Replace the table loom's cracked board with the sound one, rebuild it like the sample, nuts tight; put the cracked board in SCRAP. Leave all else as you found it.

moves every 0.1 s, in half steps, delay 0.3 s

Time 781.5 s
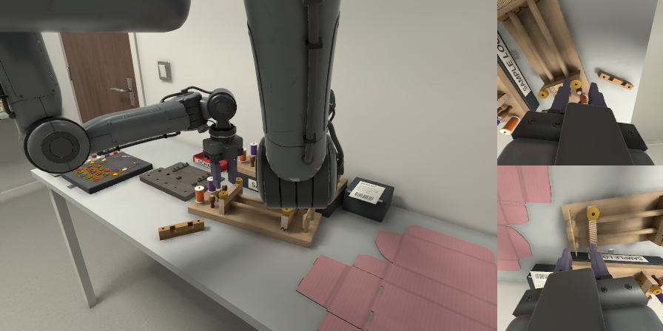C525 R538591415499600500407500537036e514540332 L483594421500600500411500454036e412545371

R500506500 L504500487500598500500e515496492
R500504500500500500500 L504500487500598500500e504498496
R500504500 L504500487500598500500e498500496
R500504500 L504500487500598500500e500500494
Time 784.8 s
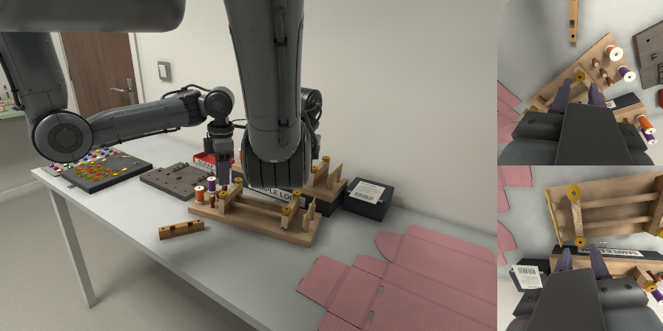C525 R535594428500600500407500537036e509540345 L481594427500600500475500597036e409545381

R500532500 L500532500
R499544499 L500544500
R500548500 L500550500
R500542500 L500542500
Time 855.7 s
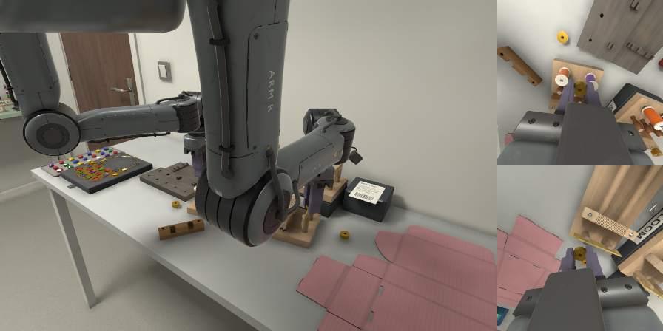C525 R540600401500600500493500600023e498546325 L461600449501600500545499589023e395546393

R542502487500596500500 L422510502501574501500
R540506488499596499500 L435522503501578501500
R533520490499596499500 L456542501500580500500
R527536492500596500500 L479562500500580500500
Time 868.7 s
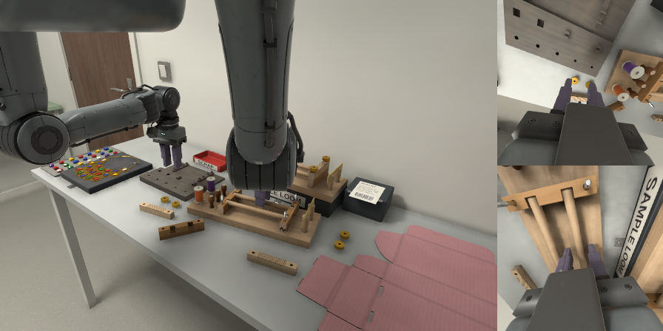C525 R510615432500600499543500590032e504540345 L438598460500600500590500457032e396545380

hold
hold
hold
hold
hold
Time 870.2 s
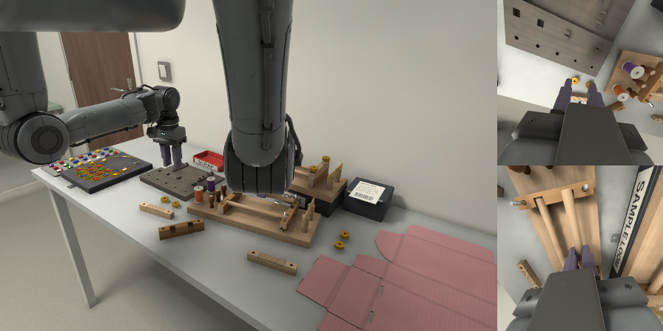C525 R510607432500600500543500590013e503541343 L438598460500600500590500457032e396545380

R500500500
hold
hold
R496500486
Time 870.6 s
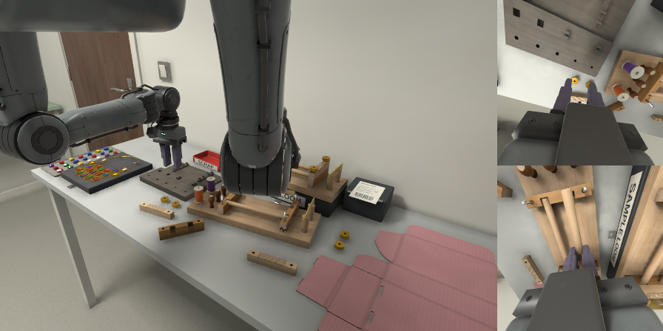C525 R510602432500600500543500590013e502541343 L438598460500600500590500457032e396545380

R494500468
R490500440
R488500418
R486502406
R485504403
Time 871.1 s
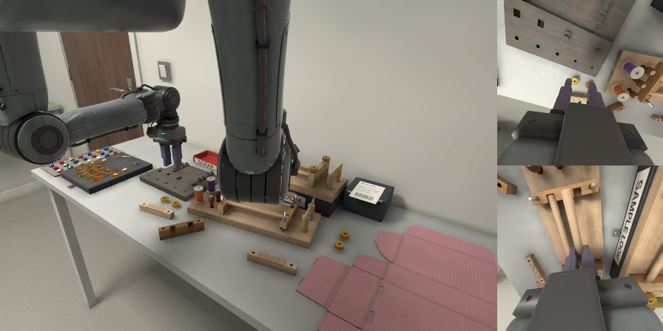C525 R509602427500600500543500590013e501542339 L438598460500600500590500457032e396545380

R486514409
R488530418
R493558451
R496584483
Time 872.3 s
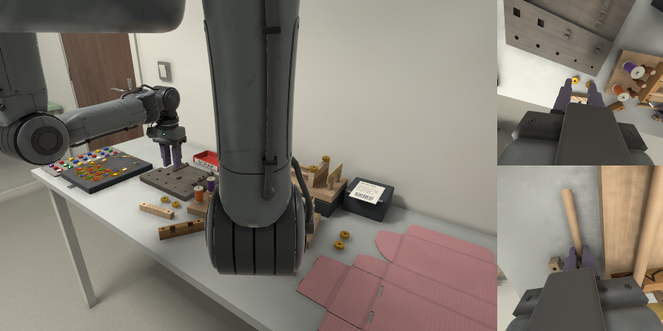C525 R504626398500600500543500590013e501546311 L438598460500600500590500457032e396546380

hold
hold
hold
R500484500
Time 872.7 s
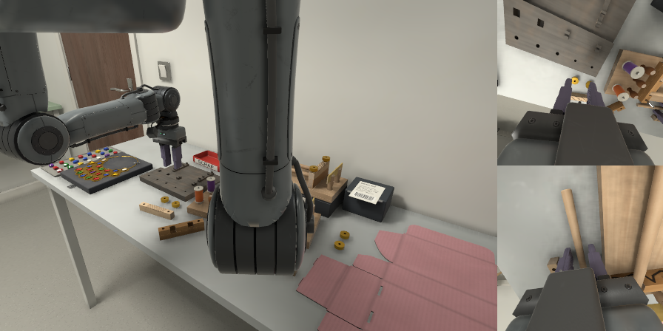C525 R504626398500600500543500590032e501546311 L438598460500600500590500457032e396546380

R500466500
R500442500
R500422500
R499412507
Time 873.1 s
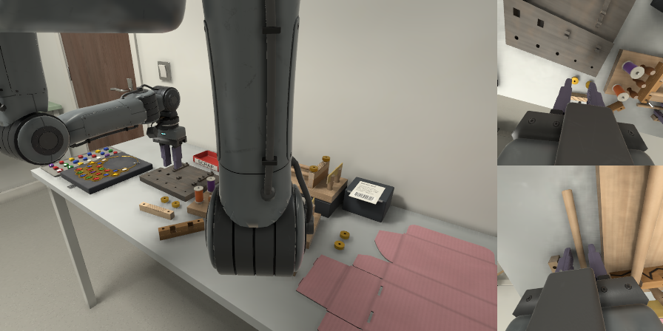C525 R504623398500600500543500590032e501546311 L438598460500600500590500457032e396546380

R499414518500500500500
R500446551
R501482582
R500500595
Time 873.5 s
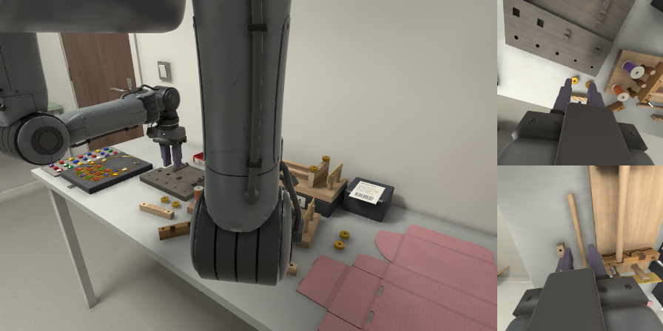C525 R504606399500600500543500590032e497546309 L438598460500600500590500457032e396546380

R500508586
R498518555
R500522527
R500516506
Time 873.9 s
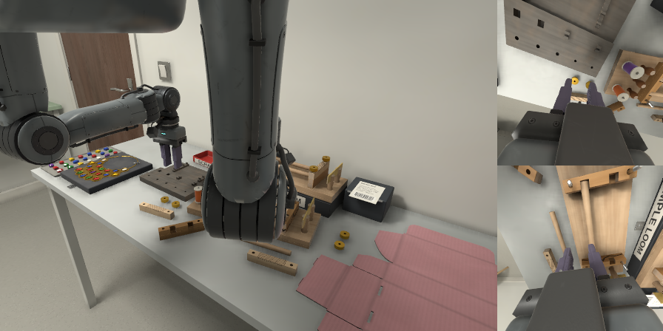C525 R505602416500600500543500590032e498546324 L438598460500600500590500457032e396546380

hold
hold
R500500500
hold
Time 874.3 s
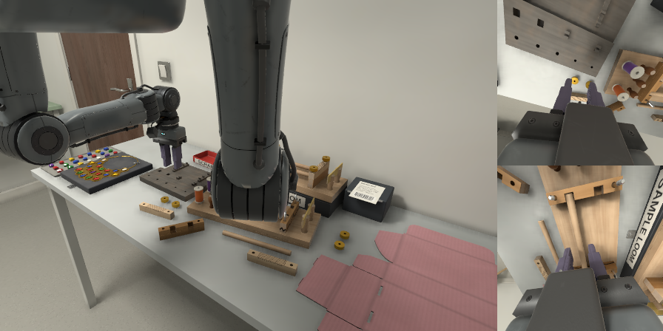C525 R505606422500600500543500590032e500544332 L438598460500600500590500457032e396546380

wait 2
R501512499
R503526497
R503534497
R501534499
R500530500
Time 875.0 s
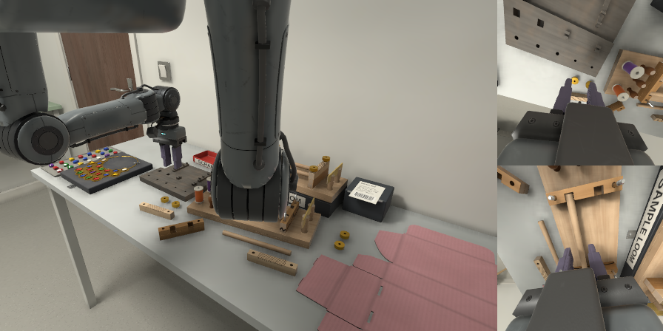C525 R505607422500600500543500590032e500544332 L438598460500600500590500457032e396546380

R500526500
R500514500
hold
hold
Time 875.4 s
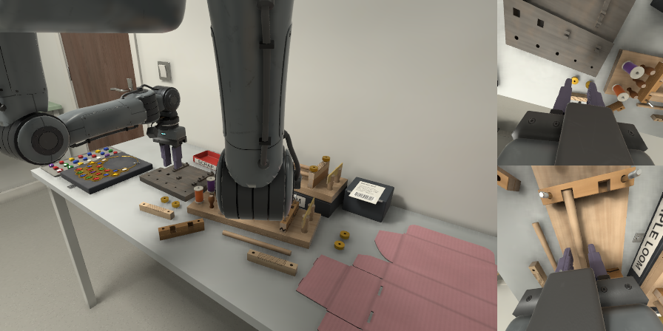C525 R505614421500600500543500590032e501544332 L438598460500600500590500457032e396546380

R500500500500500500468
hold
hold
hold
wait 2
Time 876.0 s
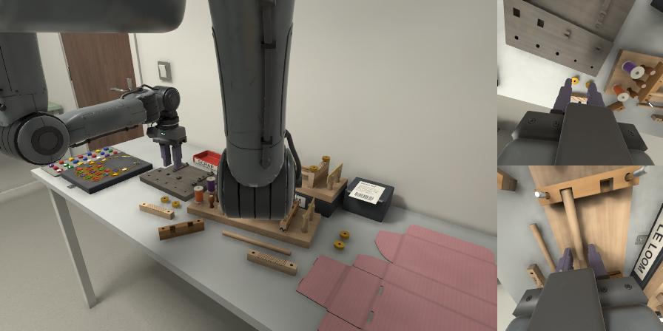C525 R505616421500600500543500590032e501544333 L438598460500600500590500457032e396546380

hold
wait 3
R500486500
R500470500
R500456500
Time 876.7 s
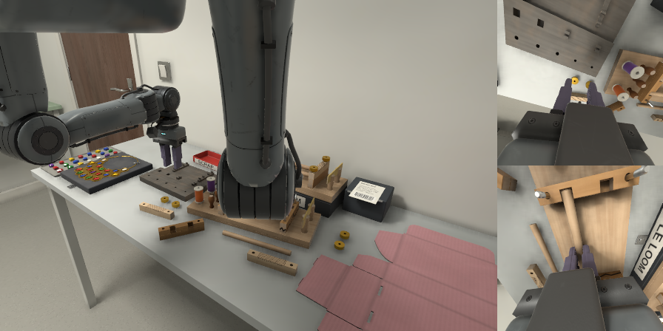C525 R505616421500600500543500590013e501544333 L438598460500600500590500457032e396546380

R500452500
R500456500
R500464500
R500480500
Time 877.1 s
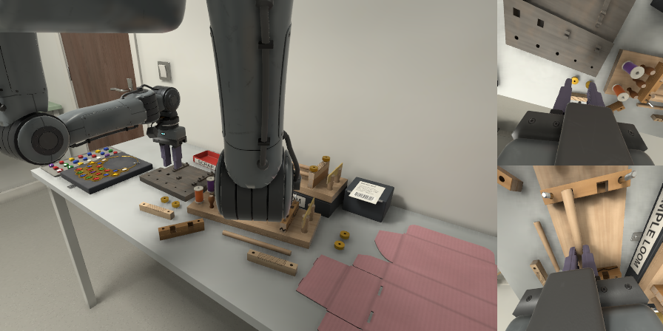C525 R505610421500600500543500590013e500544332 L438598460500600500590500457032e396546380

hold
hold
hold
hold
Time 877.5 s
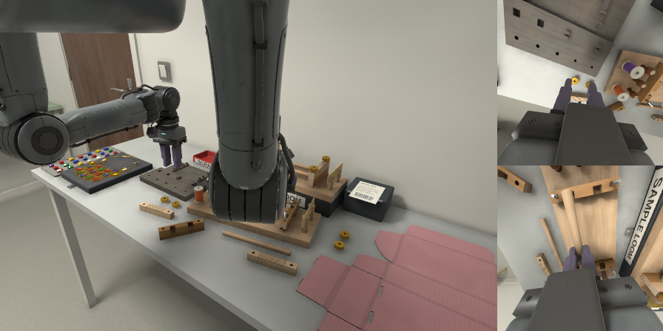C525 R505602421500600500543500590013e499545331 L438598460500600500590500457032e396546380

R500494500 L500496500
R500482500e499482499 L500482500e501482499
R499470501e500464500 L500468500e500464500
R500466503e500460500 L501464501e500460500
R500474500e501470499 L500474500e500470500
R501486499e500486500
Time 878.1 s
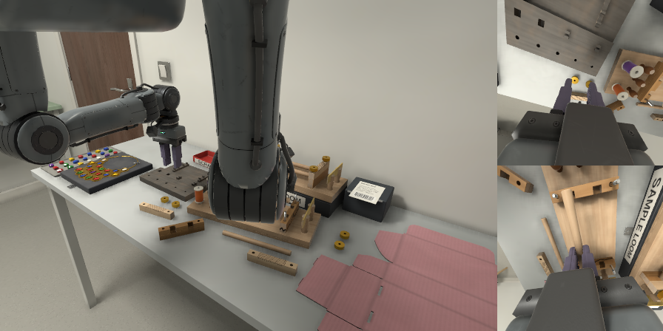C525 R505600421500600500543500590013e499543331 L438596460500600500590500457032e396544380

hold
R500500500 L500500500
hold
hold
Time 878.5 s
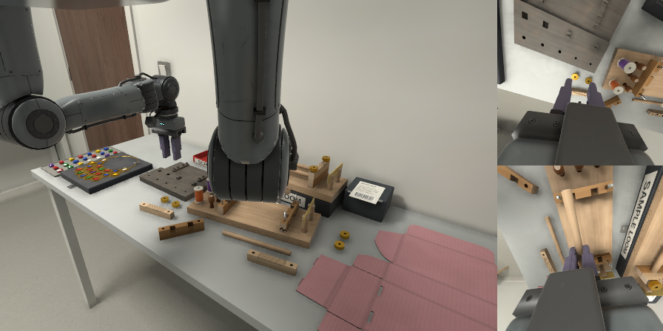C525 R505595421500600500543500590013e499537331 L438591460500600500590500457032e396538380

B500499500
B500490500
B500476500
B500465500
B500465500
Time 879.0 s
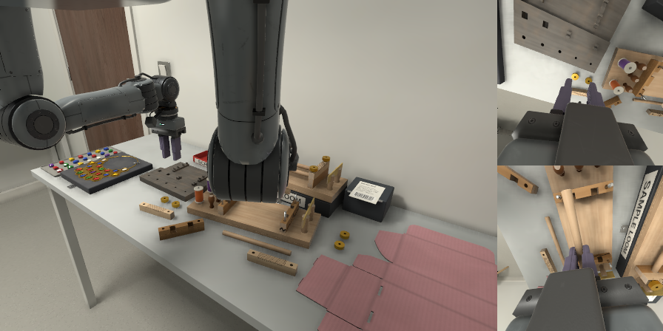C525 R505595421500600500543500590013e499537331 L438591460500600500590500457032e396538380

B500476500
hold
hold
hold
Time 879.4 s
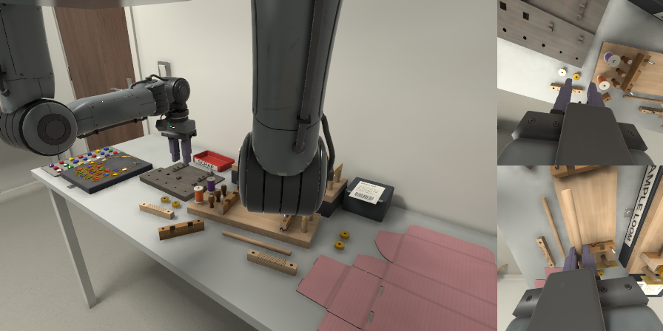C525 R516595413500600500543500590013e509537324 L449591452500600500590500457032e406538372

hold
hold
hold
hold
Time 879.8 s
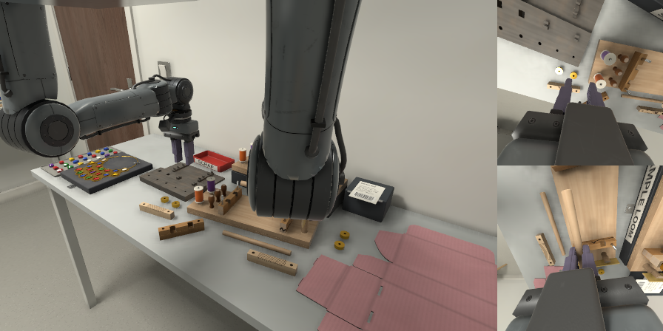C525 R517595413500600500543500590013e511537323 L450591451500600500590500457032e408538371

hold
hold
hold
Le513500498
hold
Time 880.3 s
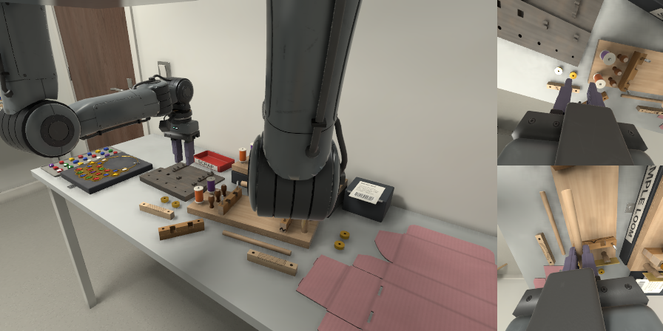C525 R517595412500600500543500590013e511537323 L450591451500600500590500457032e408538371

Le521500498
hold
R501500499 L501500499e521500500
R512500492 L514502494
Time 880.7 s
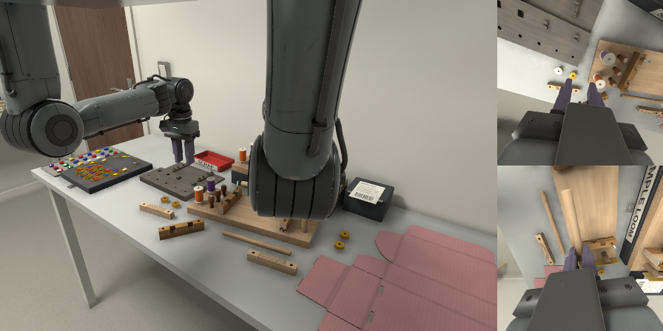C525 R517595412500600500543500590013e511537323 L450591451500600500590500457032e410538371

R529502483 L533504487
R554504468 L560506476
R574504454 L583508465
R587504446 L597510459
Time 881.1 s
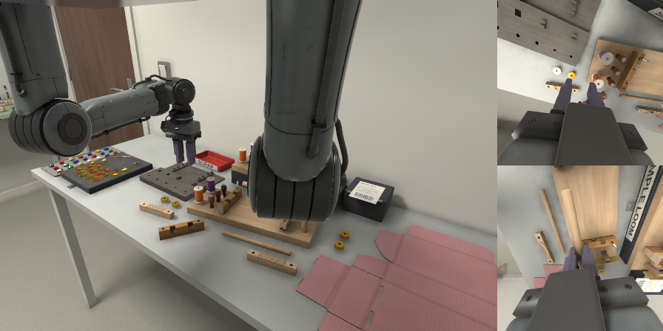C525 R519595411500600500543500590013e511537322 L452591450500600500590500457032e413538370

R588504445 L598510457
R587504446 L597510459
R589506446 L599510460
R589504446 L600510458
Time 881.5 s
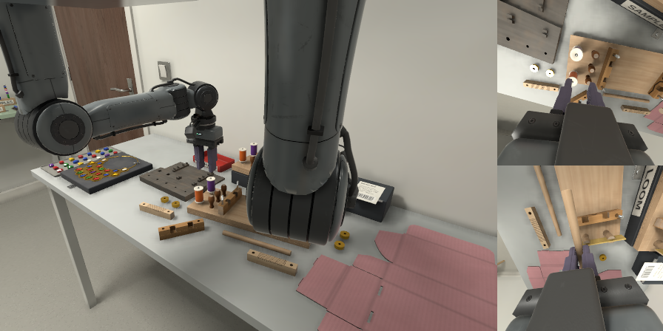C525 R535596401500600500543500590013e511538315 L471593442500600500590500457032e412538374

R589504446 L600510458
R589504446 L599510460
R589504446 L599510460
R585504448 L600510458
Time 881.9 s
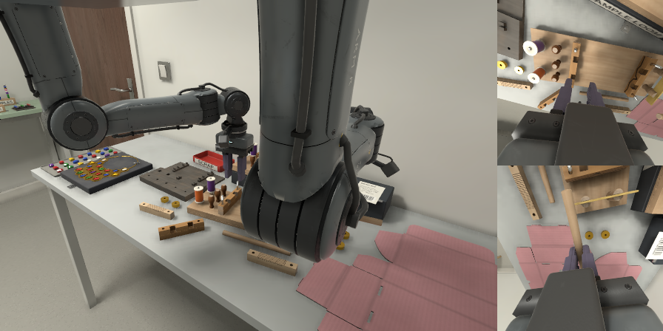C525 R555597389500600500543500590013e511538311 L493595433500600500590500457032e417538382

R581504449 L598510457
R565502462 L593518460
R541502475 L582530466
R519502488 L551538479e549478523
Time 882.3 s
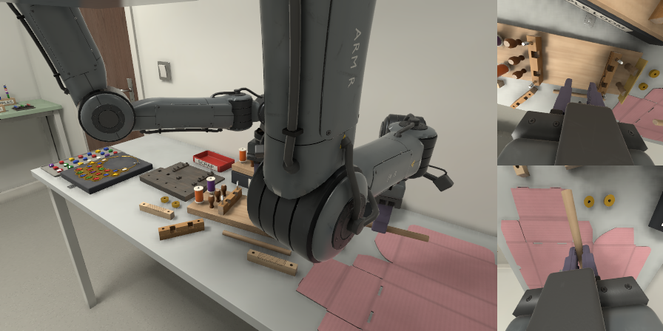C525 R574598377500600500543500590013e513538311 L514598423500600500590500457032e429536389

L519536491
R499500501 L500524500
hold
hold
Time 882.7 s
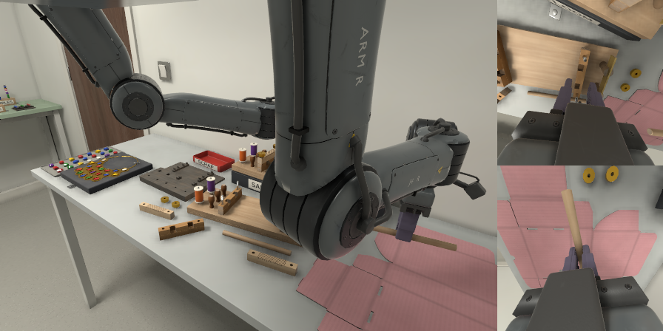C525 R582598371500600500543500590013e516538312 L529605417500600500590501457032e444531393

hold
hold
L500500500
hold
hold
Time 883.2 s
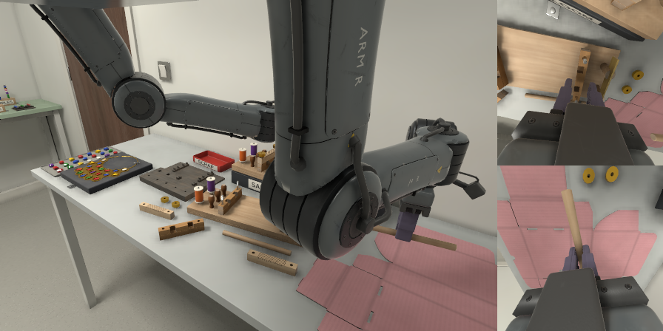C525 R582598372500600500543500590013e516538312 L529607417500600500590500457032e444530394

L500514500
L500528500
L500534500
L500536500
L500534500e512490516
L500528500e512490516
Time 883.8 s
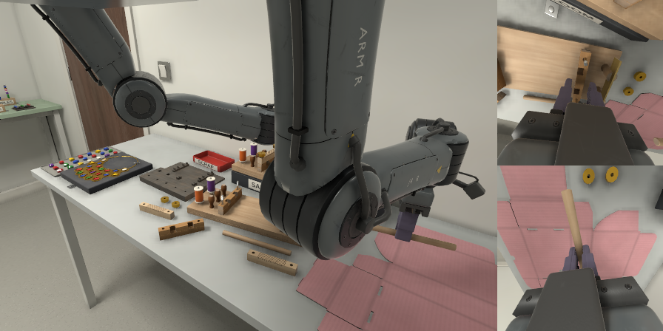C525 R582598372500600500543500590013e516538312 L529610417500600500590500457032e445530395

L499516501
hold
L501500499500498500500
L500500500500498500468
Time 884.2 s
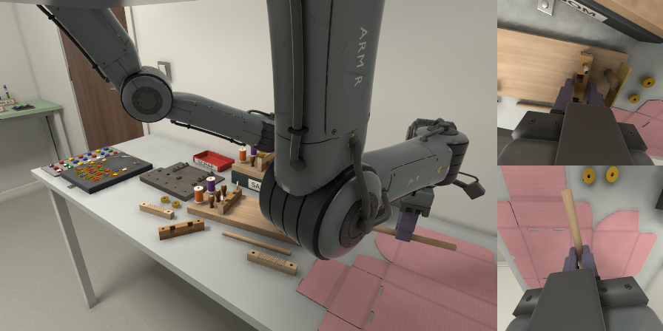C525 R582598372500600500543500590013e516538312 L529617417500600500590500457032e448528397

hold
hold
hold
hold
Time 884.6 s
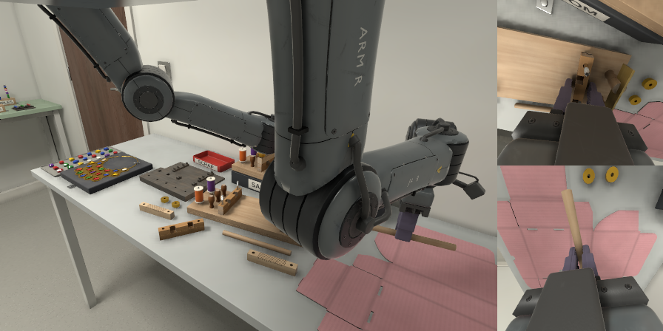C525 R582598372500600500543500590013e516538312 L529618417500600500590500457032e448528397

hold
hold
hold
L500488500
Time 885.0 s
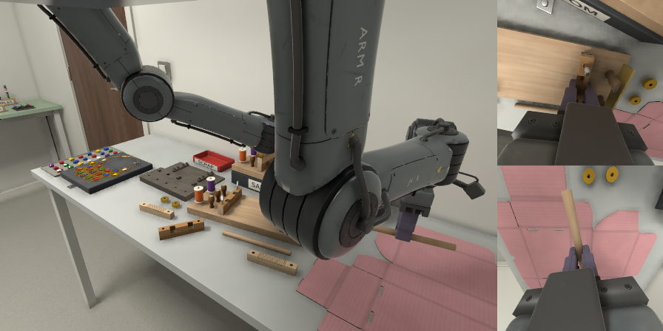C525 R582598372500600500543500590013e516538312 L529618417500600500590500457017e448528397

L500474500
L500468500
L500464500
L500462500
L500462500
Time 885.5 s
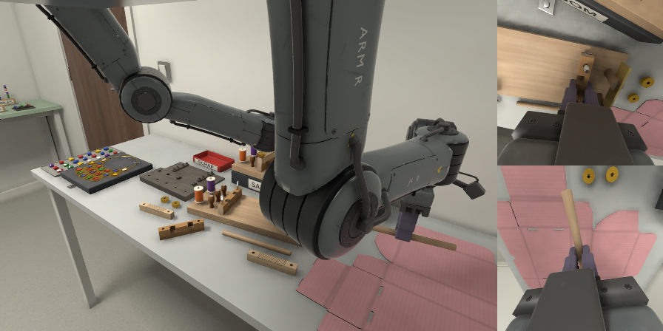C525 R582598372500600500543500590013e516538312 L529615417500600500590500457017e447529397

L500462500
L501462499
L501466499
L500472500
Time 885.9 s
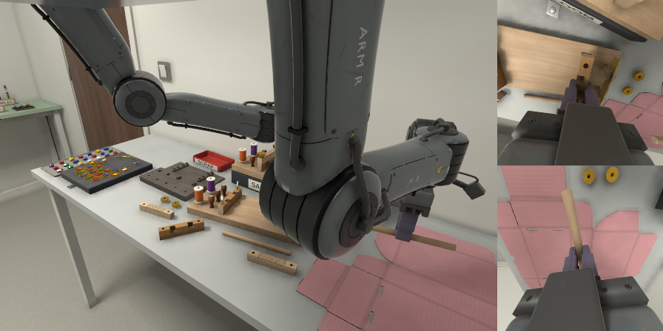C525 R582598372500600500543500590013e516538312 L529607417500600500590500457017e444530395

L500484500
hold
L500500500
hold
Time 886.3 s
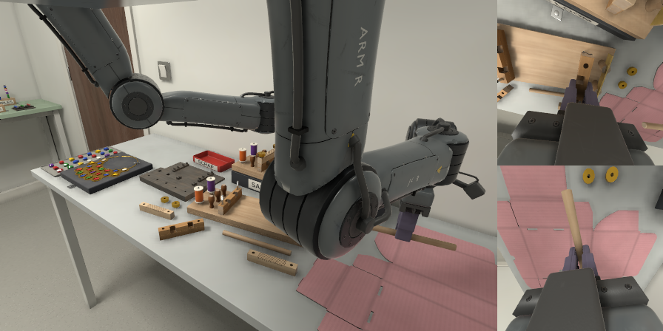C525 R582598372500600500543500590013e516538312 L529599417500600500590500457017e443531393

hold
L483500506
L462500512
L433502520
L411502527
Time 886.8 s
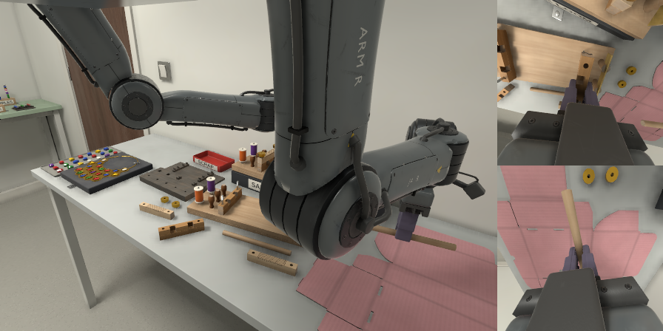C525 R582598372500600500543500590013e516538312 L529599417500600500590500457017e443531393

L400500530
L397500530
L397500530
L395500532
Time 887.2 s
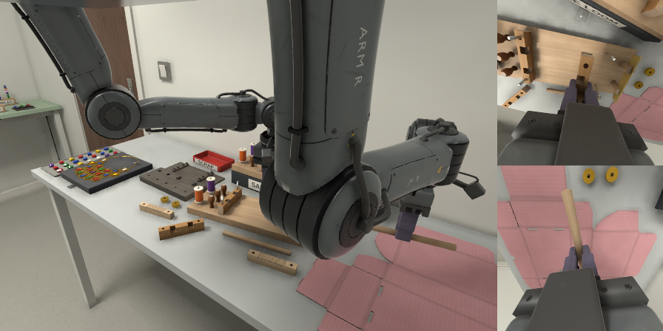C525 R582598372500600500543500590013e516538312 L513599422500600500590500457017e432535390

L395500532
L395502532
L397502530
L400500530
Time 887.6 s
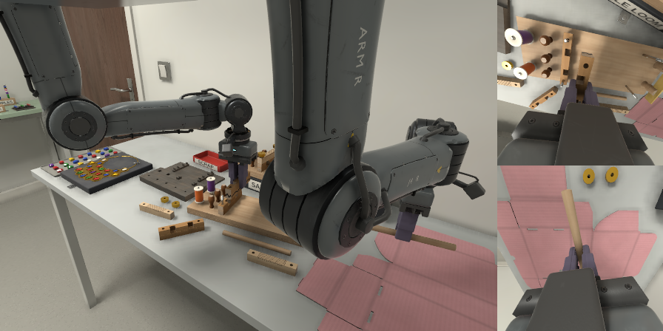C525 R582598372500600500543500590013e516538312 L490599429500600500590500457017e417538382

L398500532
L397500533e496496466
L397500530e506496473
L397500530e510498477
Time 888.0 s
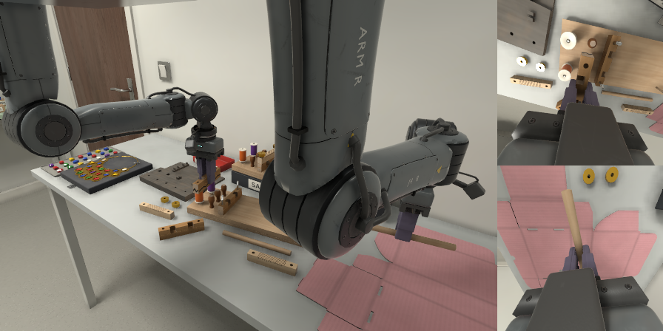C525 R582598372500600500543500590013e516538312 L467599436501600500590500457017e408538373

L398500532
L398500532
L397500533
L397500533
